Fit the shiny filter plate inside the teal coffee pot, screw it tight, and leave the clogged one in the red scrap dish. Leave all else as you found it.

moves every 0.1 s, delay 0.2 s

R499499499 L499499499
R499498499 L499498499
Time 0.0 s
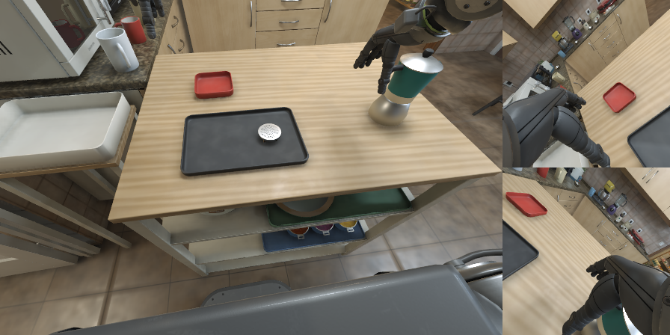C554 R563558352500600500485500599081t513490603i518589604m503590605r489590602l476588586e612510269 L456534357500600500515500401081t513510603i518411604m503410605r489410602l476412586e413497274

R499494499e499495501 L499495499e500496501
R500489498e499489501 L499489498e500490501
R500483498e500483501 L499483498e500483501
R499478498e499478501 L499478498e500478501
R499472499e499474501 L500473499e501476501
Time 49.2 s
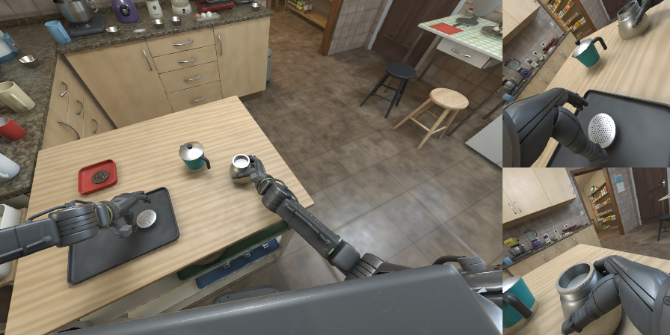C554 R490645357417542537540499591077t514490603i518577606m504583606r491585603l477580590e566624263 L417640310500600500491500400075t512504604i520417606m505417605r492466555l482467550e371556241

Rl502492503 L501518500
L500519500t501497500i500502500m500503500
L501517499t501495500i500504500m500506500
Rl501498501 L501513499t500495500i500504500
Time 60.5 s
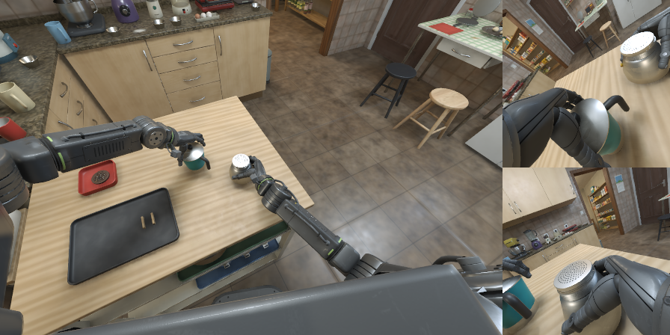C554 R490646356417542537540499591077t514490603i518576606m504583606r491585603l478580590e566624262 L448637365500600500445500417081t512519599i517407602m503403601r490405600l476409584e399562289

Lt500496502i500501500m500505502r500506501
L500499499t500501500m500505502r500505500
Lm500505501r500505500
L501499499m500505500r500505500
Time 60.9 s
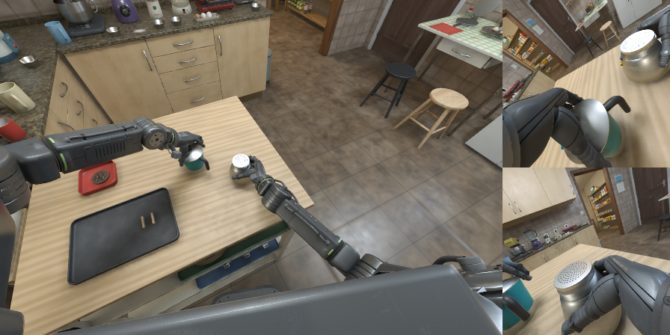C554 R490646356417542537540499591077t514490603i518576606m504583606r491585603l478580590e566624262 L447638365500600500445500417081t512517600i517409603m503410605r490412602l477414587e399563289

L501499499m500504500r500505500l499497498
Lm500505500r500505500
L500499499m500505500r499505500l500497498
Lm500505500r499505500l500498499
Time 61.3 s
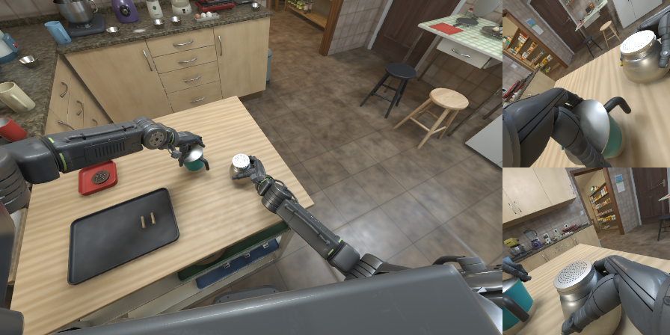C554 R490646356417542537540499591077t514490603i518576606m504583606r491585603l478580590e566624262 L448637365500600500445500417081t512519600i517410604m504416605r490419602l476413586e399562289

Lm500505500r500505500
Lm500505500r500505500
Lt500488504i500505502m500502500r500497500
Lt500473507i500512504m500505500r500496500l500501501
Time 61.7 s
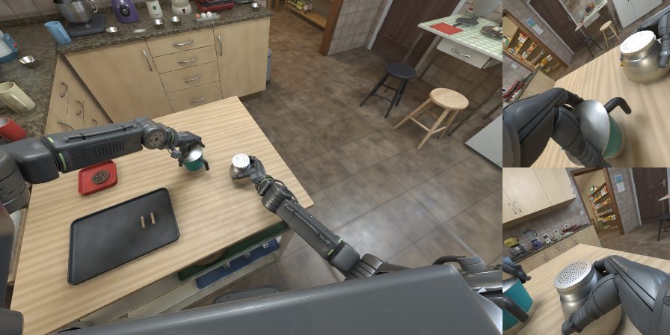C554 R490646356417542537540499591077t514490603i518576606m504583606r491585603l478580590e566624262 L447637365500600500445500417081t513519599i517410604m504421605r489424602l476410584e399562289

L501497500t501463507i500515504m500508500l500502501
L501488500i500515503m500510499r500501500e498491500
L501476500t501468504i499517504m500513499r500504500e496485500
L503461499t500469503i499520504m500515499r501505500l500499499e492478496
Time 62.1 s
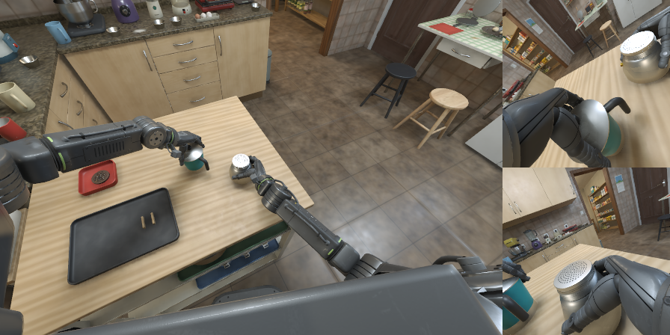C554 R490646356417542537540499591077t514490603i518576606m504583606r491585603l478580590e566624262 L447637365499600499445499417081t512513602i518412605m503419606r489421602l476412585e399562289

L509452497500498499500t499469502i499522504m500517498e494476498
L519454496500492500500t498468502i499524505r501504501e499472501
L529464494500485500500
L540475492500478500500t497467501i499524504m501518498r501505500
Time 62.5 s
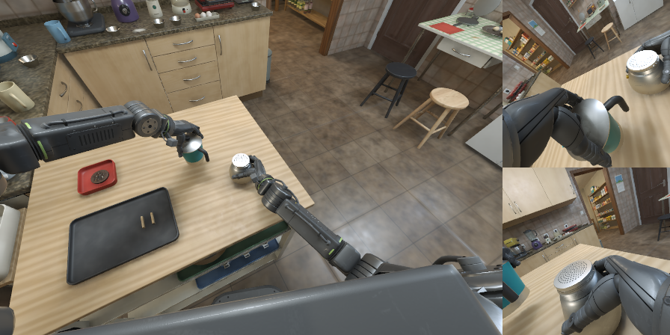C554 R490645356417542537540499591077t514490603i518576606m504583606r491585603l478580590e567623262 L449623364500600500446500416081t515511603i518411604m503418605r489421602l476411585e396555288

L547482491500472500500
Rt496535503l502492502 L552486491500468500500
L555489490501467500500
L557490489501467500500t496468501r501506501e550499528
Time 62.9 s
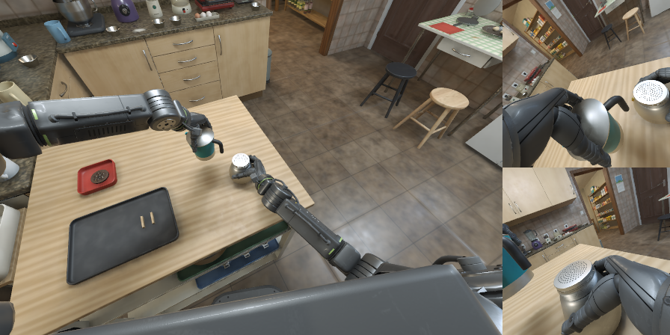C554 R490645356417542537540499591077t514490603i518576606m504583606r491585603l478580590e567623262 L463614362500600500471499404081t514510603i518411604m503418605r489421602l476411585e400548291

L556491489501469499500e554498526
L549492490500472499500e555493522
L539496492500477500500t496469501m501519499e549491516
L525501495500485500500e536492510
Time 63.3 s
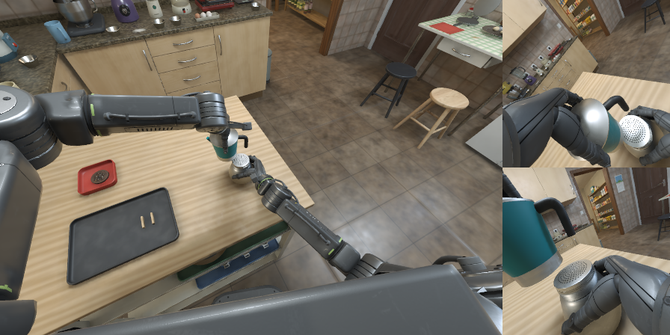C554 R490645356417542537540499591077t514490603i518576606m504583606r491585603l478580589e566624262 L482611358500600500510500400081t513510603i518411604m503417605r489421602l476411585e416548300

L514505497e522493505
L505505498
hold
L500500499500500500500
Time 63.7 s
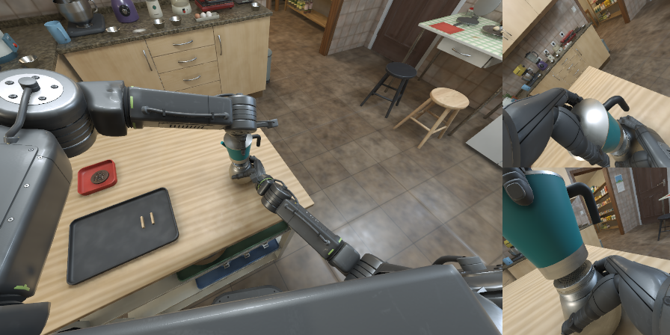C554 R490645356417542537540499591077t514490603i518576606m504583606r491585603l478580589e566623262 L491612357500600500527500404081t512510603i518411604m504417605r489420602l476411585e430545305

Lt497470502r501506500
hold
hold
Lt497471502
L499499500
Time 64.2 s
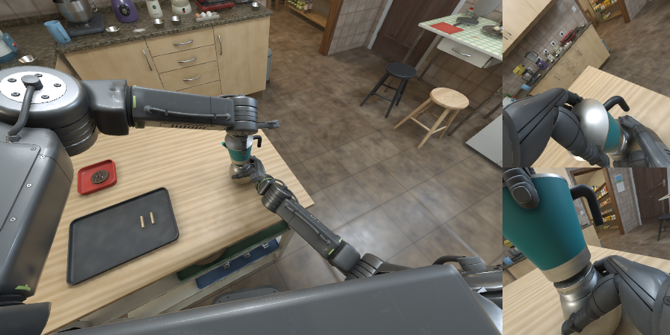C554 R490645356417542537540499591077t514490603i518576606m504583606r491585603l478580589e566624262 L491612357500600500527500404081t512510603i518412604m504417605r490420602l476411585e431544305

L498499500
hold
hold
hold
L500499498
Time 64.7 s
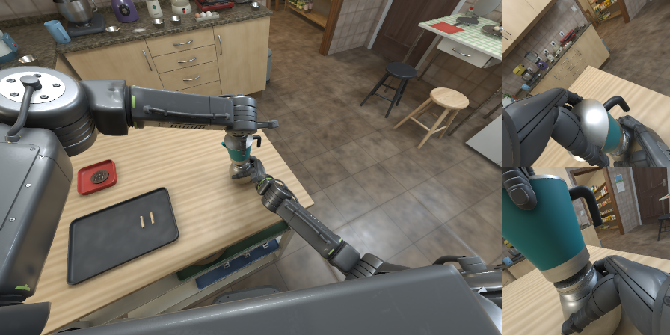C554 R490645356417542537540499591077t514490603i518576606m504583606r491585603l478580589e566624262 L491612357500600500527500404081t512510603i518412604m504417605r490421602l476411584e431544305

L500499497498500500500t498472502i498524504r500507501e501497500
L500500496496500499500e502494500
L500503496e503493500
L500505498r501505500e506495501
L500505499
L500505499
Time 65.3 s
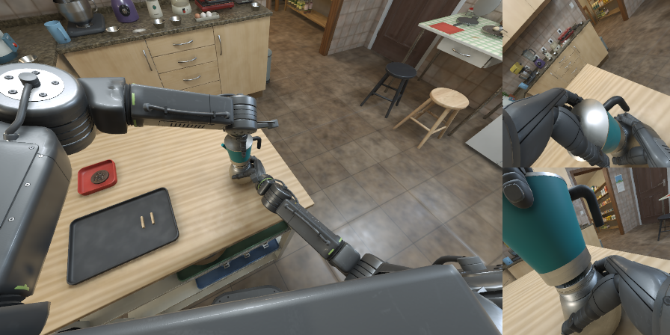C554 R490645356417542537540499591077t514490603i518576606m504583606r491585603l478580589e566624262 L491613356501600497527497404081t512510603i518411604m504417605r489421603l476411585e431543305

L500504499
L500503499
L500502499
L500502499
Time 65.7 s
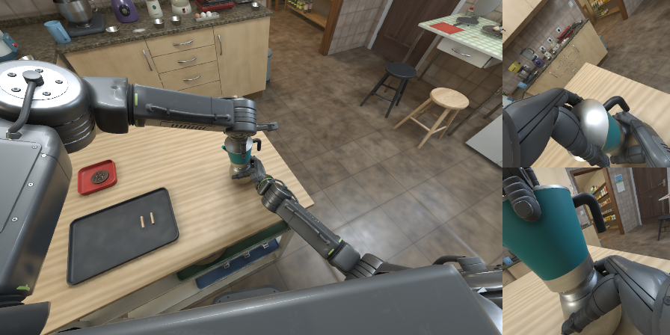C554 R490645356417542537540499591077t514490603i518576606m504583606r491585603l478580589e566624262 L491615356501600497527497404081t512510603i518411604m504417605r489421602l476411585e432543305

L500503499500502500500t499472502i498526504m501520499r501506500
L500504499500505500500
Rt497535503r501495501l500492503 L500505499500508500500
L500505499500509500500
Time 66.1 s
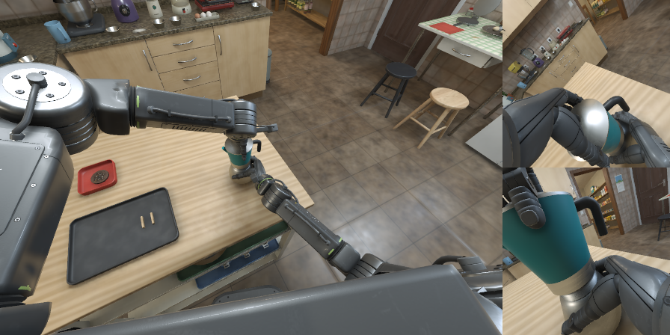C554 R490645356417542537540499591077t514490603i518576606m504583606r491585603l478580589e566624262 L491616356501600497526497404081t512510603i517411604m504418606r489421602l476411585e432543305

L500504499500513500500e489508498
L500502499500517500500e486506497
Rl501497501 L499501499500523500500
Rl501499500 L499501499500528500500e482499495
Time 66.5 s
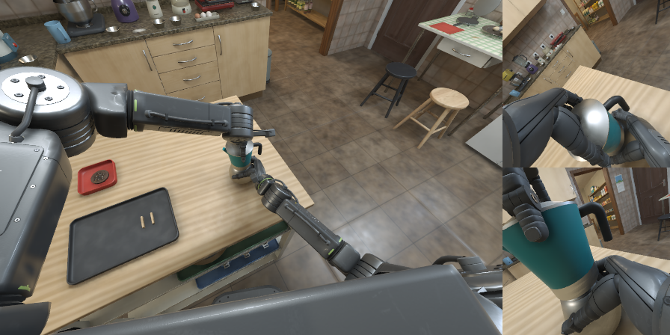C554 R490645356417542537540499591077t514490603i518576606m504582606r491585603l477580590e566624262 L491618355500600496515496401081t514511603i517412604m504418606r489421602l476411584e430545305

L499500499500532500500
Rl501500500 L499500499500534500500e484497495
Rl501491503 L500499499500532499500t494472502i499525504m501519499r501506501
Rl501495502 L499498499500528499500
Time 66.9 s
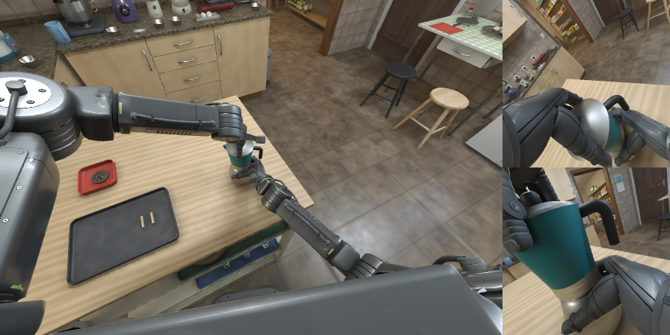C554 R490645356417542537541499591077t514490603i518577606m504583606r491585603l478581589e566624262 L491618355499600497484497401081t515511603i517412604m504418606r489422602l476411584e424545303

Rl500499500 L499497499500520499500e493495497
L499495499500511500500t494471502i499525504r501505500
L500494499
Rl501490503
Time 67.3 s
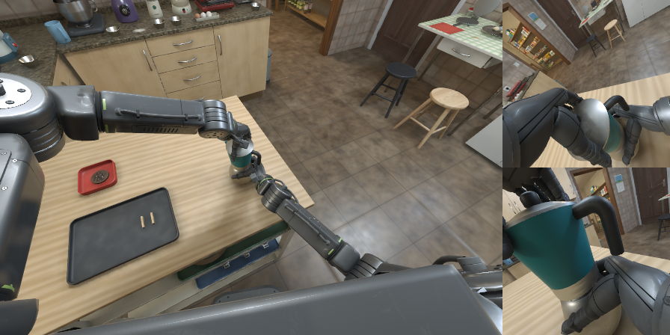C554 R490645356417542537541499591077t514490603i518577606m504583606r491585603l478581589e566624262 L491618355498600497452497413081t515511603i518412604m504418606r489421603l476411584e420544302

L500495499
hold
hold
L500497499500502500500t496480503i499517504m501513500r501503500
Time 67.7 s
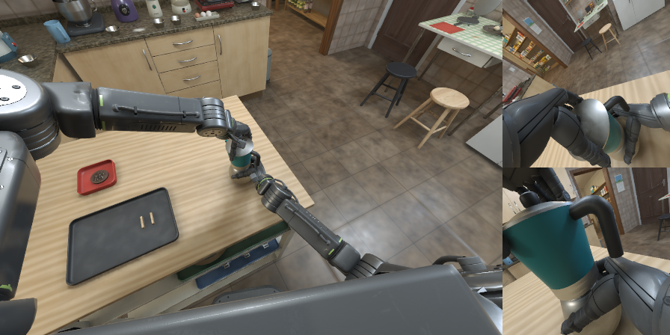C554 R490645356417542537541499591077t515490603i518576606m504582606r491585603l478579590e566623262 L491618355498600497449496414081t513511603i518412604m504418606r489421603l476411584e420543301

L500498499t499494501i500505501m500504500r500501500
L500497499500502500500t500501500i500501500m500499500r500499500l500499500
L498494498502500499500i500501500m500498500r500498500l500498499
L494484497511497494500t499500500i499500500m500497500r500497500l500498498
L493475494520495488500t499500500i499497499m500496500r500496500
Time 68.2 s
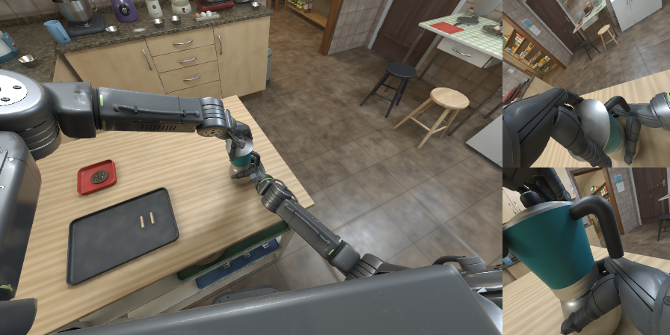C554 R490645356417542537541499591077t515490603i518576606m504582606r491585603l478579590e566624262 L491618355498600497447497415081t514514602i518409604m504418606r489421603l476410584e420543301

L510470488526493485500t500504498i500490495m500492498r500490499l500493494
L531471485526492485500t500507495i500488493m500488494r500486496l499488490
Rt495535503l501492503 L548478497522492488500t500505497i500492496
L552487515516492491500i500495497r500492496l499495495
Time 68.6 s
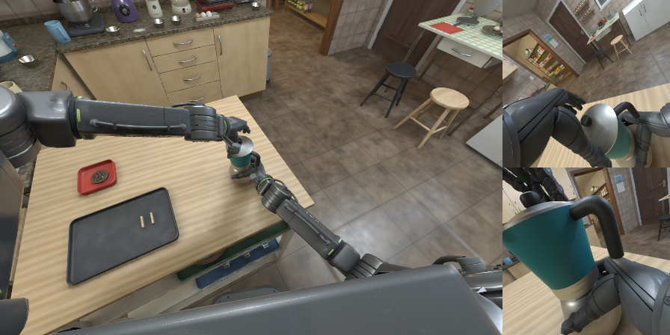C554 R490645356417542537541498591077t514490603i518576606m504583606r491585603l478580590e566624262 L491610354508598516452518414081t513515601i518408603m504412606r489415603l477410584e412546298

L543495536509491495500m499498499l500501500e546518517
Rt495535503l501497501 L529501547504491498500l500503503e546509515
L514511539501491499500t499500499i500498498l500503503e536509510
L504522523501492500500
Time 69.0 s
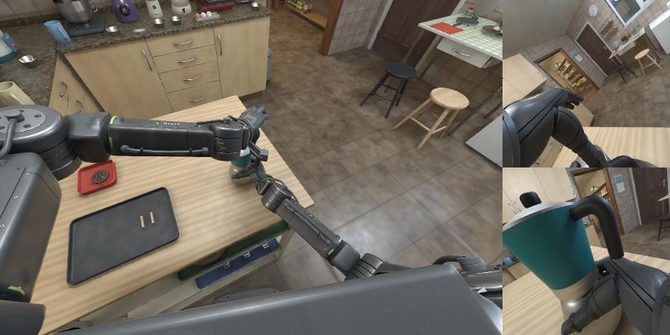C554 R490645356417542537540499591077t514490603i518576606m504582606r491585603l478580590e566624262 L507604359516591538464541416081t513520599i517402600m504402600r489402598l476401576e420556302

Rl501498501 L498525507500491500500t500499500
L496522499500492500500
L497513497500494500500
hold
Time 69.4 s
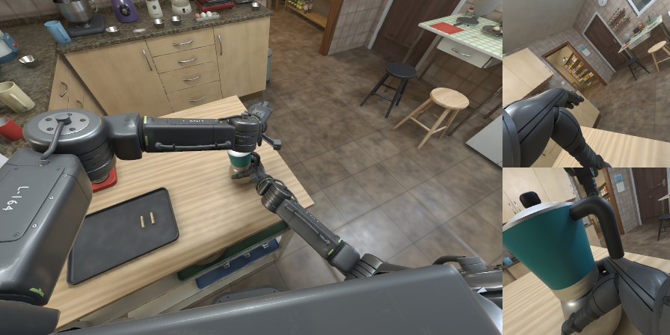C554 R490645356417542537541499591077t514490603i518576606m504583606r491585603l478581589e566624262 L510610369512591540473542413081t513519598i517403601m503402601r489402598l476404579e430560304

hold
hold
hold
L499500488
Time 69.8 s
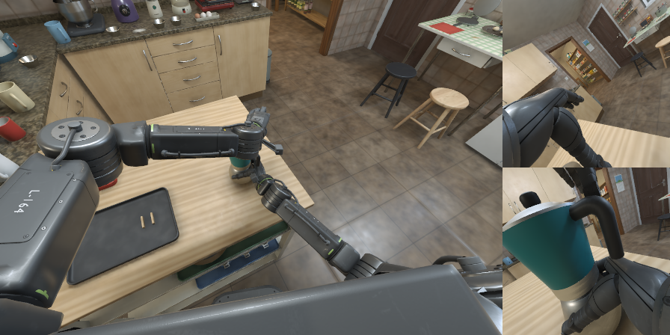C554 R490645356417542537541499591077t514490603i518576606m504583606r491585603l478581589e566624262 L509613368510591541478542412081t513519599i517403601m503402601r489402598l476404579e431563304

L497500476
L487501461e478501494
L475500454e466499490
L457501460e453496484
L444500475t500502499e445494478
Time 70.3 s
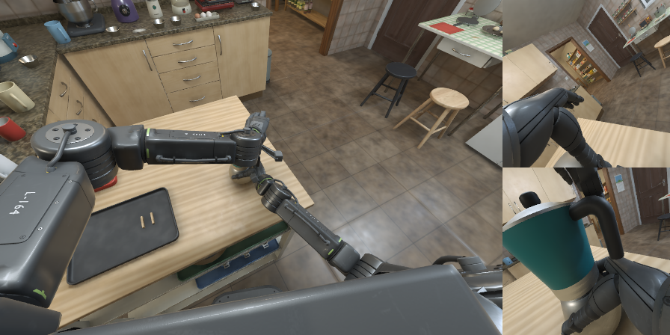C554 R490645356417542537541499591077t514490603i518576606m504583606r491585603l478581589e566624262 L508614362510591541478542412081t513518599i517403601m503402601r489402597l476404579e427564303

L438500498t499502499e447490476
L440501518t498502499e456491477
L451500538t498502499e474489486
L466500552t497502499e493491497
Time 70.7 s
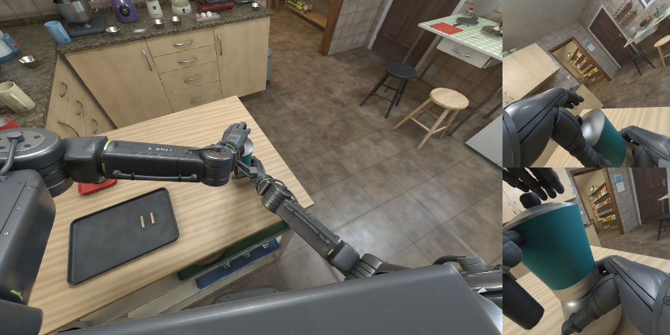C554 R490646356417542537541499591077t514490603i518576606m504583606r491585603l478581589e566624262 L491614352510590541478543412081t514518599i517403601m503402601r489402598l476404579e410562297

L487500560e516493511
L508499562t498500500e534498520
L530499555e550499526
L547499542t500499501e559503526
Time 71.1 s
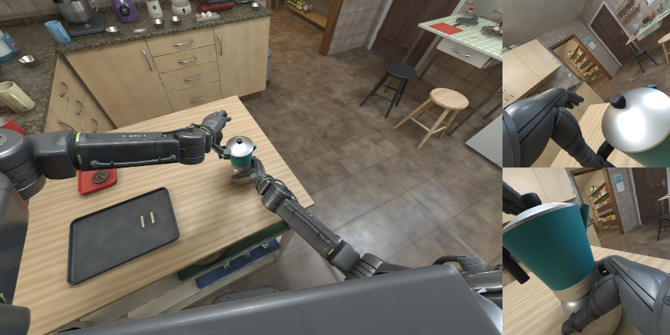C554 R490645356417542537541499591077t514490603i518576606m504583606r491585603l478581589e566624263 L478614368510591540478542412081t513521598i517403601m503402601r489402597l476404579e406559294

L560499522e559506521
L565499502t500498501e553508515
L562499479e538507508
L553499461t501498500e524507504
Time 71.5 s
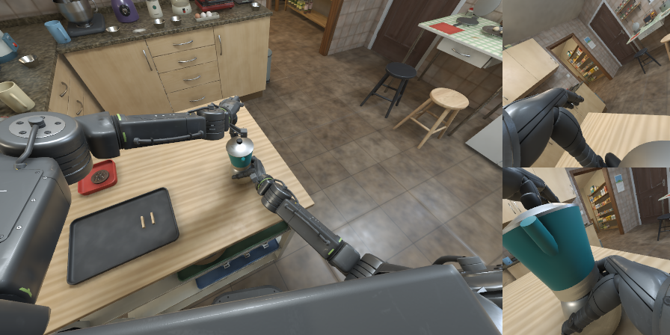C554 R490645356417542537541499591077t514490603i518576606m504583606r491585603l478581589e566624262 L490614384510591540478541412081t512521598i517403601m503402601r489402597l476404579e423559302

L534500446e504504500
L515501438t503499500e489504497
Rt497535503r500496501l500497501 L491501438t503501500e471502493
L471500443e460500489
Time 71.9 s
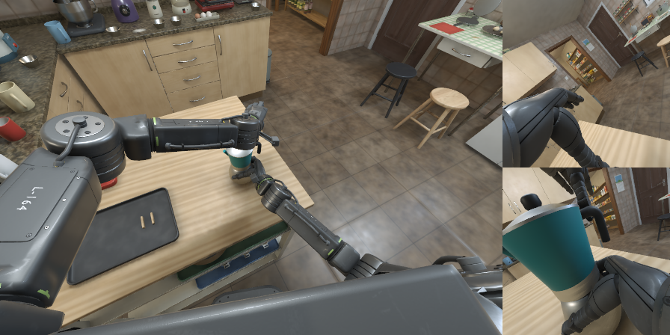C554 R490645356417542537541499591077t514490603i518576606m504583606r491585603l478581589e566624262 L509614373510591541478542412081t511518599i517403601m503402601r489402597l476404579e433561305

L453500458e450497484
Rl500496502 L441500475t500502499e443494478
L437501497e446490476
L439501517t499502499e455489477
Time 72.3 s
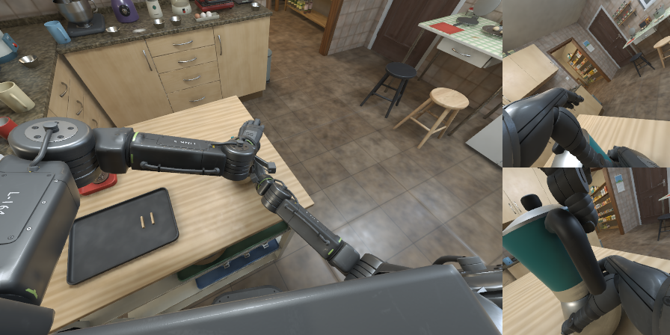C554 R490645356417542537540499591077t514490603i518576606m504582606r490585603l478581589e566624262 L502614354510590542478543412081t514517599i517403601m503402601r489402597l476404579e421562301

L450501538t498502499e474489486
L465500552t498502499e492492496
L487500561t497501500e514495509
L508499562t497500500e535499520
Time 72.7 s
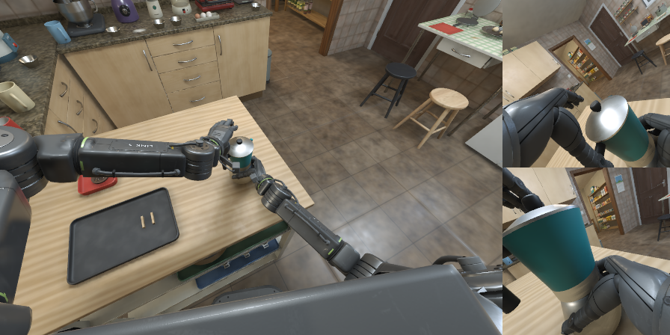C554 R490645356417542537541499591077t514490603i518576606m504583606r490585603l477580590e566624263 L482615358510591541478542412081t516519598i517403601m503402601r489402597l476404579e405559294

L530499555e551501526
L547499542t497499500e557503524
L560499522t499499500e558506520
L565498502t501499500e552507514
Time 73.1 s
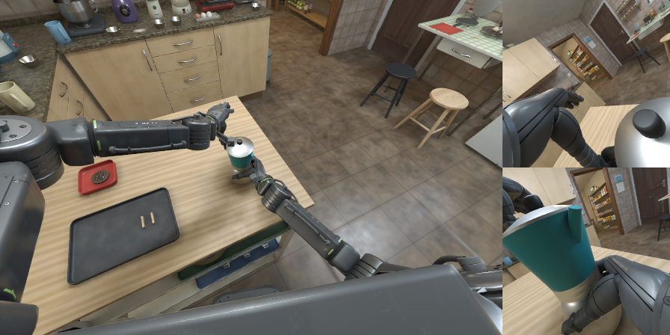C554 R490646356417542537541499591077t514490603i518576606m504583606r490585603l477580590e566624262 L481615379510591540478541412081t513521598i517403601m503402601r489402597l476404579e414557299

L562499479t504499501e540505509
L552499461
Rr501497500l501497501 L534500446t506499500
L514500438t503499500e488504497
